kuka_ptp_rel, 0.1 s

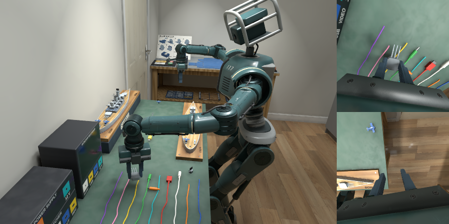R joints 96 80 -88 114 94 -97 25, 380 -378 149, -1 0 -100, 17 -99 0, 42. L joints 82 68 -89 68 -91 83 -68, 485 524 52, 1 0 -100, -93 -36 -1, 31. Torso joints 388. Base. Camera 298 1252 655, 9 -90 -42, -99 -11 3

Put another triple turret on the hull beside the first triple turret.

L: PTP_REL {A1 0.22, A2 1.25, A3 0.40, A4 6.46, A5 -0.60, A6 0.60, A7 4.38}
L: GRIP(25.8)
